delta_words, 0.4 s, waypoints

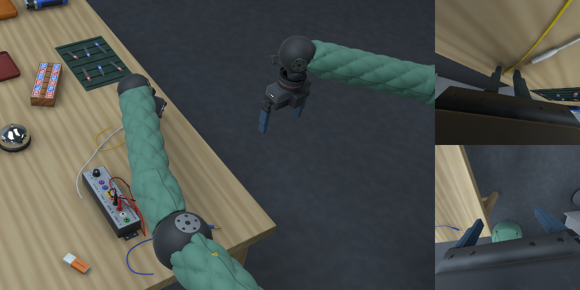R 292 1053 1171, 0 100 0, 79 0 61, 110. L -44 1198 1316, 19 82 55, -94 0 33, 26. Camera 1214, 9 70 71, 99 -12 0

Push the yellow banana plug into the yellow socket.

R right 0 tipaway 0 L right 1 up 1 away 2 tipaway 0 close 26
